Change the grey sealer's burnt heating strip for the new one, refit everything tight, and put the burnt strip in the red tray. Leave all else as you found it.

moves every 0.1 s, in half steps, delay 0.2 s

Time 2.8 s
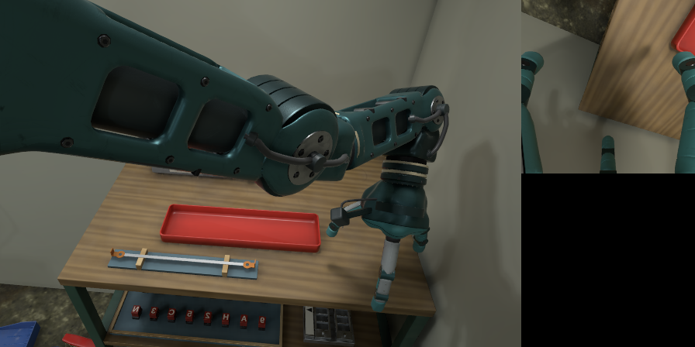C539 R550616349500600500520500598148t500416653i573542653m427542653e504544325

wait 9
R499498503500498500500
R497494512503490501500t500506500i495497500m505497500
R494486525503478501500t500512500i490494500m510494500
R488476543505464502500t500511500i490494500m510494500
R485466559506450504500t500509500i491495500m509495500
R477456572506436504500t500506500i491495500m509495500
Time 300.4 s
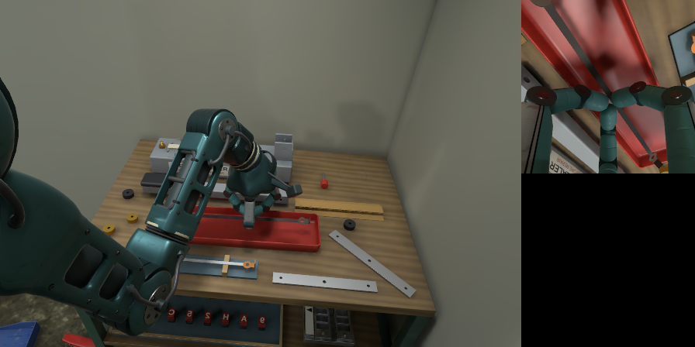C539 R499635386500600500411500455004t500491635i512507638m493504635e459606324

R499516498
R500506500
hold
hold
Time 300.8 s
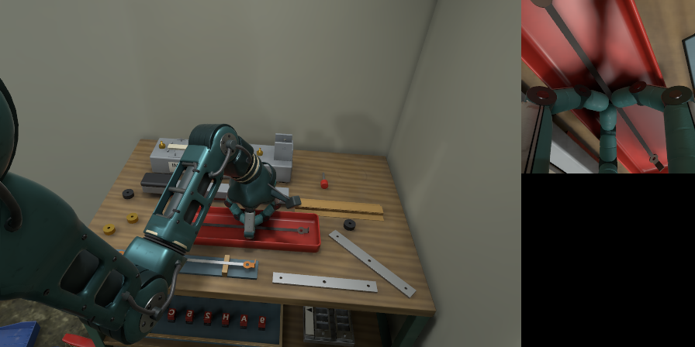C539 R499641386501600500411501455004t500491635i512507638m493504635e458607322

Ri494497496m502499499
Rt500498500i497498497m499501500
R499502498t500495501i500500498m496502501
Rt500495502i501500499m495503502
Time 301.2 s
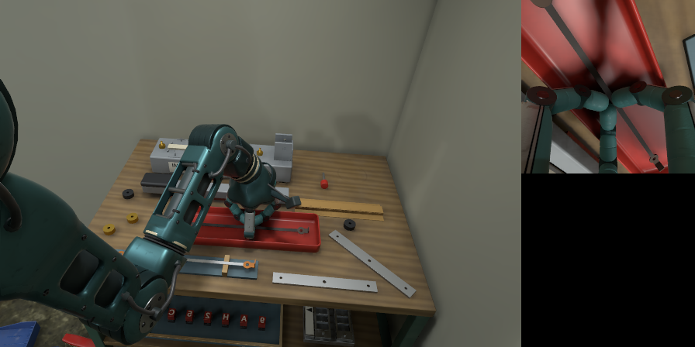C539 R499641386501600500411501455004t500491635i512507638m493504635e458607322

Rm495503502
Rm497502501
Rm499501500
hold
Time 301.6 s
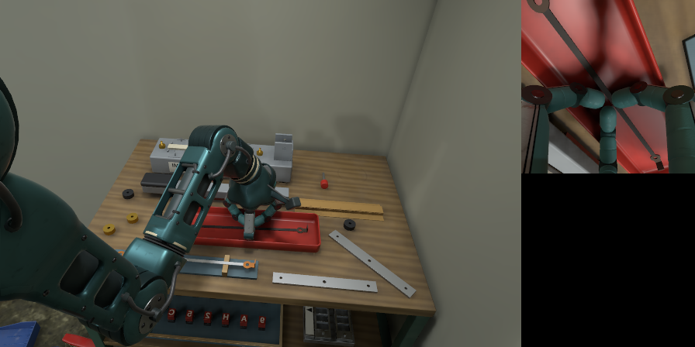C539 R499641386500600500411500455011t500486636i512507636m488507636e458607321

hold
R500480500t500496500i503502500m497502500
R500458500
R493450494
R482454484
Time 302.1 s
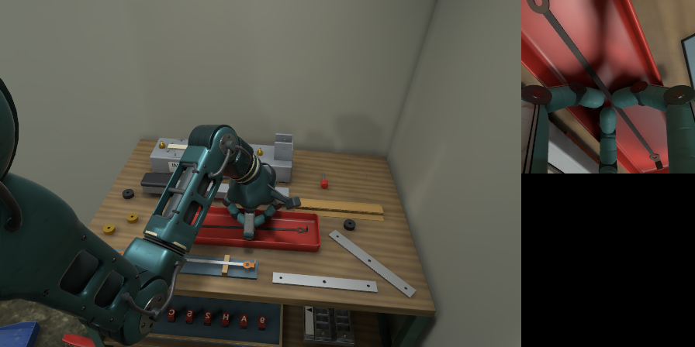C539 R499640386500600500411500455014t500485637i513507637m487508636e458607322

R462464469
R445476455
R432486443
R427490436499502503500
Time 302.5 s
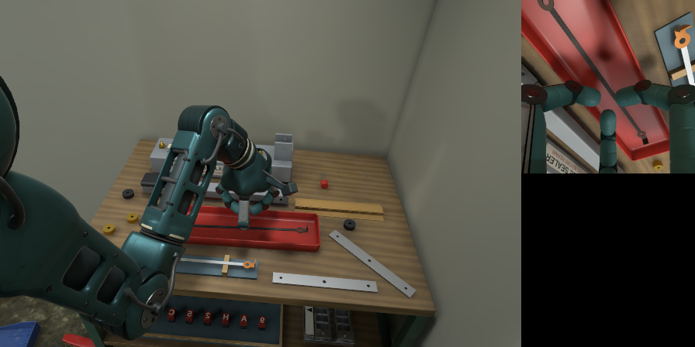C539 R495630383501600501411501455019t500482637i515509637m484509636e457607322

R430496437
R438502440498502501500
R453504453
R468504468
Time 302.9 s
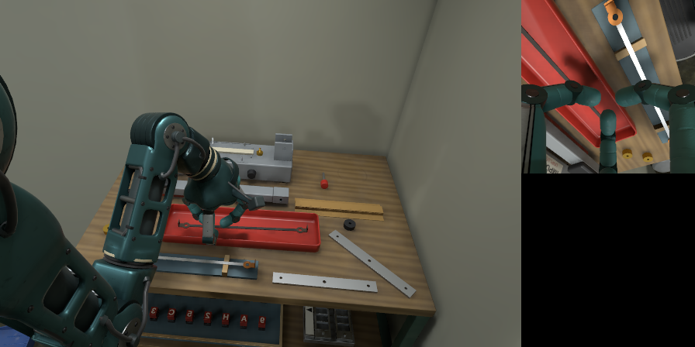C539 R480628370500600501410500456020t500482637i515509637m484509636e451610311

R484504485
R496502495
hold
hold
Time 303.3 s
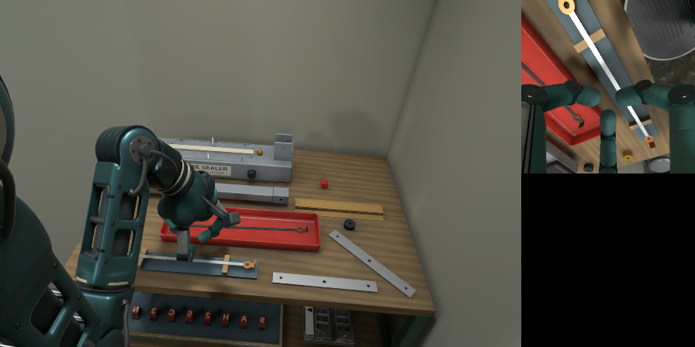C539 R473629363501600500410501456020t500482637i515509637m484509636e448611303

R496516500
R493530499
R495540498
R497540499501502502500
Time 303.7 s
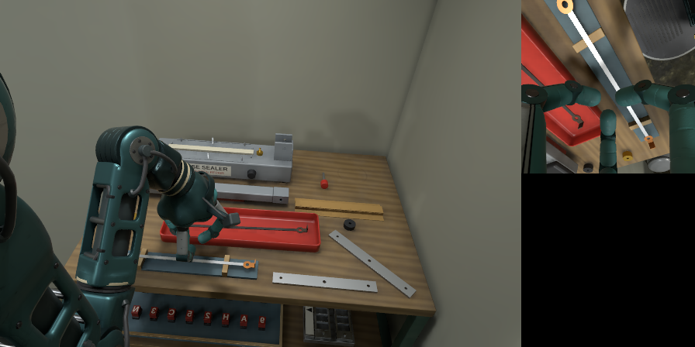C539 R472630363500600500410500456020t500482637i515509637m484509636e448611302

R497534499
R498524501
hold
R500504500
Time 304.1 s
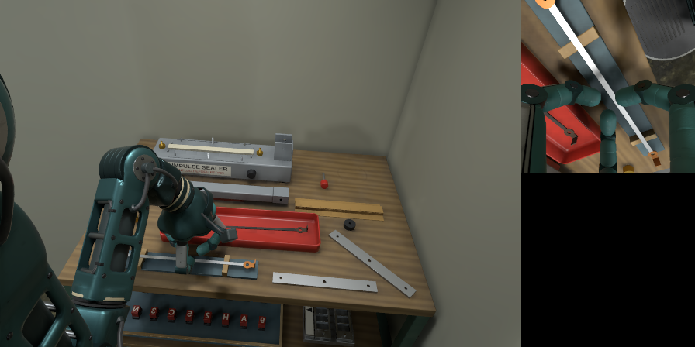C539 R472638363499600500410499457020t500482637i515509637m484509636e448611298

hold
hold
Rt500506500i496497500m504498500
hold
Rt500506500i495497500m504498500
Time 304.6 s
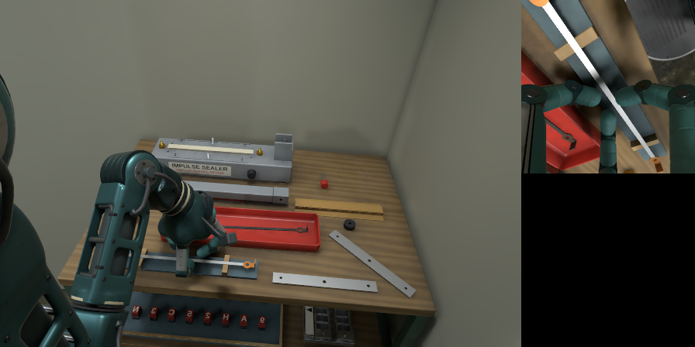C539 R471639363499600500410499457019t500482637i515509637m484509636e447611297

Rt500505500i495497500m504497500
Rt500505500i500500499m504498500
Rt500505499i500500499m504497500
Rt500506499m504497500
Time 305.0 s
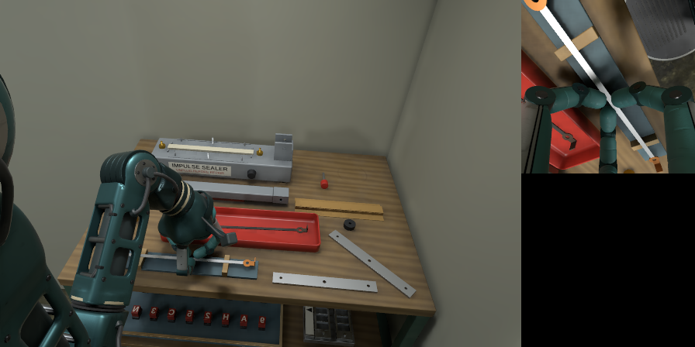C539 R471639363499600500410500457008t500489637i511506638m489506637e447611297

Rm504497500
Rt500501499m501500499
Rt500502497i496498497m503498496
Rt500503497i495497497
Rm504498497
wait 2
R500484500
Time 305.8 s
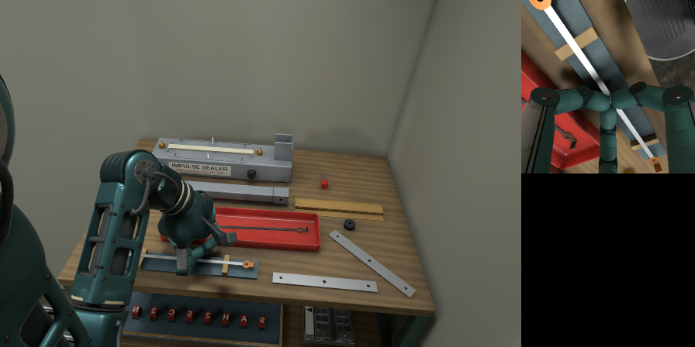C539 R471639363499600500410499457002t500493636i511506636m493504636e447611297

R500466504
R503454521t500502499i498499499m503499499
R505454541m502499499
R509458568
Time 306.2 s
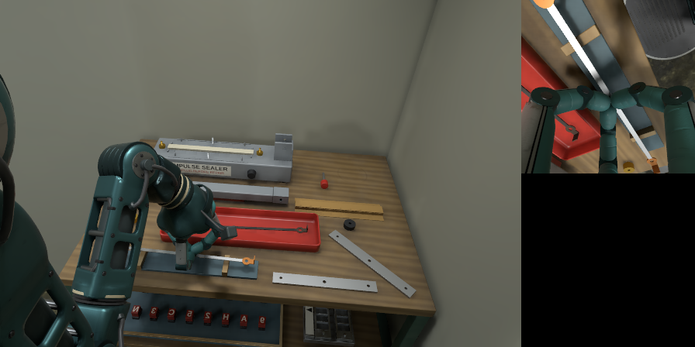C539 R471635363499600500410499457002t500493636i511506636m493504636e448611299

R512464589
R511470602
R510474605
R507476604
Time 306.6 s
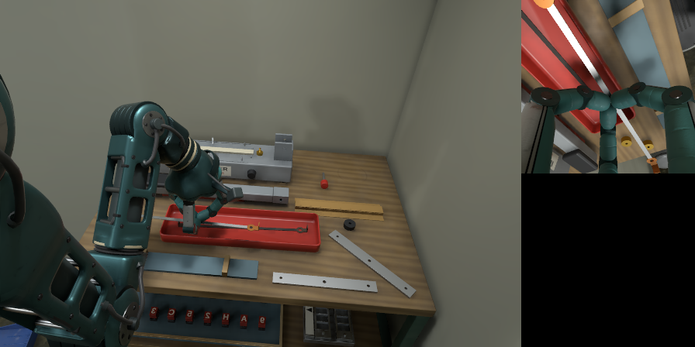C539 R474626379499600500410499457002t500493636i511506636m493504636e450609316

R507478604
R506484607i497498498m503498498
R506488607
R505492608
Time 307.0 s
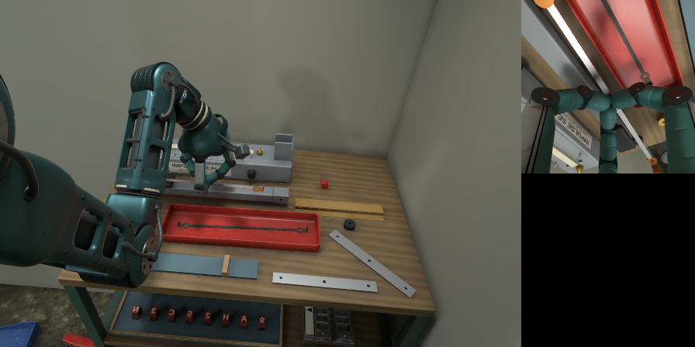C539 R476622401499600499410499457002t500493636i511506636m493504636e453601337

R504496606
R502504602
R501512594
R500514572
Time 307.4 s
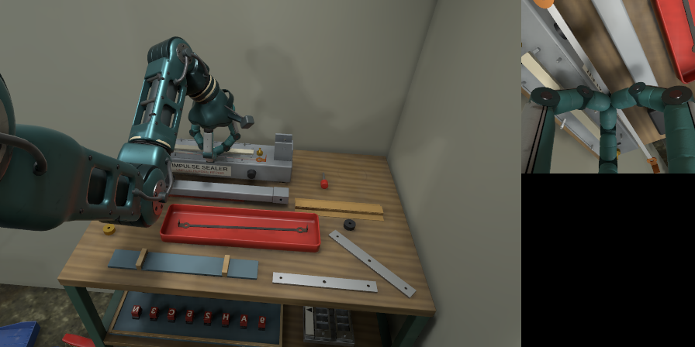C539 R477620423499600499410499457002t500493636i511506636m493504636e454590354

R500510548
R500506524
Ri498499498
Ri498499499m502499499
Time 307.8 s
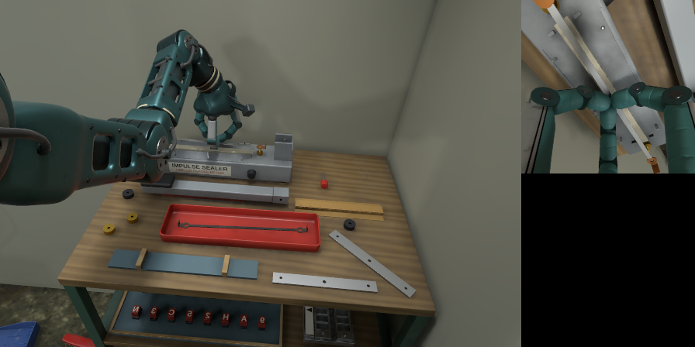C539 R477623437499600499410499457002t500493636i511506636m493504636e455578365

hold
hold
R500506500501496497500
R500514500501494497500
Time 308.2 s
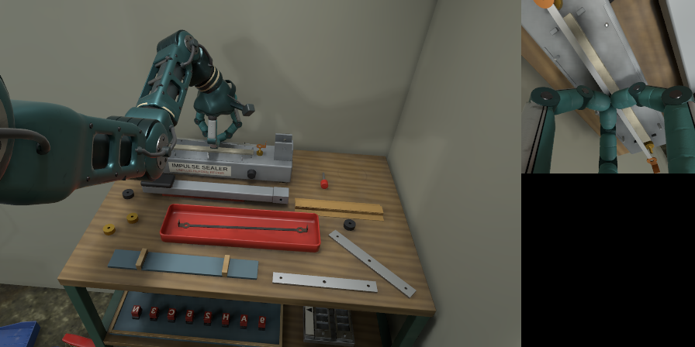C539 R477623437499600500410499457002t500493636i511506636m493504636e455577365

R500518500
R500516500
R502514499
R500512500
